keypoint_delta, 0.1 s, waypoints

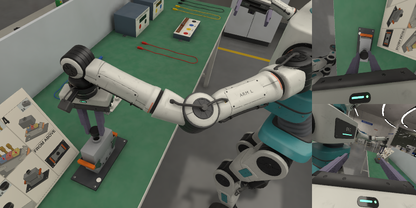R 439 445 985, -39 7 -92, -91 -14 38, 128. L -165 581 446, 0 100 1, -99 0 12, 32. Base. Camera 753, 3 71 70, 100 -4 0

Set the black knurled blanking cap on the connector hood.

R501500500 L499507499509500499488500501 B500500500
